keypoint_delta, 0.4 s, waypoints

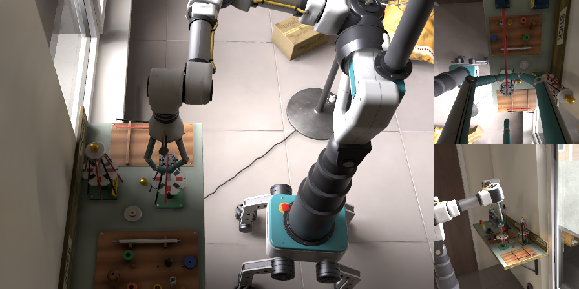R -56 1209 687, 0 99 -12, -86 6 51, 81, tips 0 -8 199, 7 4 200, -108 63 186. Base. Camera 1493, 5 84 53, 100 -6 0

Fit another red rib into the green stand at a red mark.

R504524495484500503513499491t500504499i495494498m500500500 B501500500
